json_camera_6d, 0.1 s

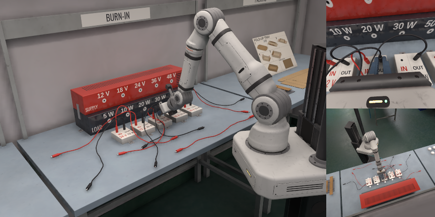R -12 21 1625, -47 34 81, 77 -28 57, 11. Base. Camera 708, -4 -92 -39
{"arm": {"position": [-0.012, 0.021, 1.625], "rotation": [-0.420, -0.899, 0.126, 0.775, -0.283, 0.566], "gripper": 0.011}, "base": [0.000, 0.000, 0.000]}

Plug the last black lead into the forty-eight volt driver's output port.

{"arm": {"position": [-0.011, 0.031, 1.629], "rotation": [-0.421, -0.898, 0.129, 0.775, -0.282, 0.566], "gripper": 0.000}, "base": [0.000, 0.000, 0.000]}
